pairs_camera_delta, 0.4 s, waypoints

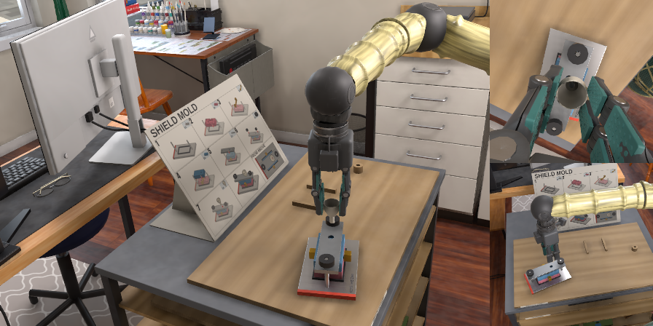R 172 76 1008, 9 88 46, 97 3 -24, 32. Camera 698, -9 -89 -46

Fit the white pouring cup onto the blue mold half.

position x=-3 y=+12 z=-5 rotation rx=-0.3 ry=-0.1 rz=+0.4 grip=-2
